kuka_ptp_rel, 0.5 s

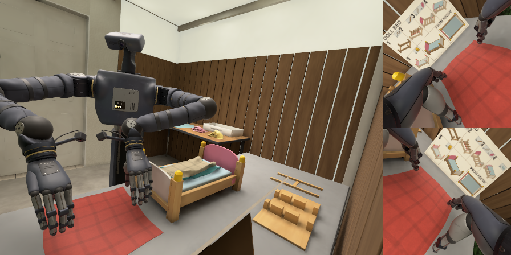R joints 75 40 -91 90 66 -44 20, 605 -116 67, 1 0 -100, 79 62 1, 96, tips 15 -12 123, 21 105 125, 4 106 125, -13 107 122, -27 101 104. L joints 86 23 -109 108 43 -83 110, 522 59 67, 1 1 -100, -97 -26 -1, 96, tips 15 12 123, 21 -104 125, 4 -107 125, -13 -107 122, -27 -101 104. Torso joints 669. Base. Camera 1072 52 390, -94 31 -16, 29 95 13

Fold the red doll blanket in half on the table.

R: PTP_REL {A1 -4.34, A2 -1.79, A3 -0.66, A4 -3.83, A5 -2.98, A6 3.96, A7 -0.36}
L: PTP_REL {A1 -4.31, A2 -1.19, A3 -2.69, A4 -3.69, A5 -4.64, A6 3.03, A7 1.76}
SET_torso({t1 1.0})
